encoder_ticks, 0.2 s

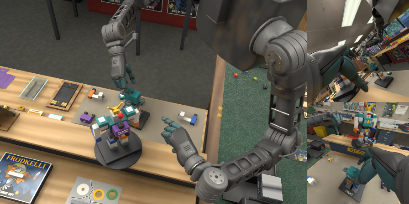R joints 16 57 -38 126 79 -56 3, 360 -110 196, -32 31 -89, 66 75 2, 32, tips 15 15 124, 15 79 125, 7 44 74, -10 40 66. L joints -12 19 14 113 109 -91 -75, 354 186 242, 6 -76 -64, -6 64 -76, 72, tips 15 12 123, 15 -106 124, 6 -43 75, -10 -40 67. Torso joints 497. Base. Camera 671 592 979, -34 -57 -75, -89 46 6
2235,2697,1615,3477,2947,1415,2080,32,15,15,124,15,79,125,7,44,74,-10,40,66,1913,2264,2211,3339,3287,1013,1199,72,15,12,123,15,-106,124,6,-43,75,-10,-40,67,497,0,0,2048

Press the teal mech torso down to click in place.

2269,2692,1603,3463,2991,1373,1914,32,15,14,124,15,79,125,7,43,73,-10,40,66,1913,2264,2211,3339,3287,1013,1200,72,15,12,123,16,-106,124,6,-43,74,-10,-40,67,497,0,0,2048
